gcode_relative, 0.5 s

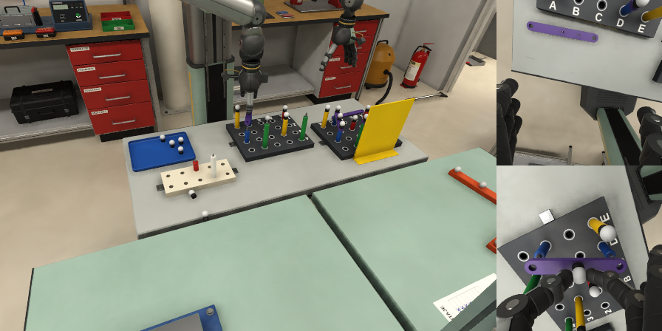R 452 -108 983, -6 4 -100, -87 48 8, 11, tips 0 -15 143, 23 84 143, 0 14 145, -23 78 145. L 414 319 1052, 0 0 -100, 0 -100 0, 126, tips 0 76 145, 23 -74 147, 0 -74 147, -23 -74 147. Base. Camera 1276 -611 1540, -64 40 -65, 50 87 4

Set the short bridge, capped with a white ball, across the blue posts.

T1 G91 G1 X1.3 Y0.9 Z-16.3 A-0.2 B1.2 C0.5 S0.0
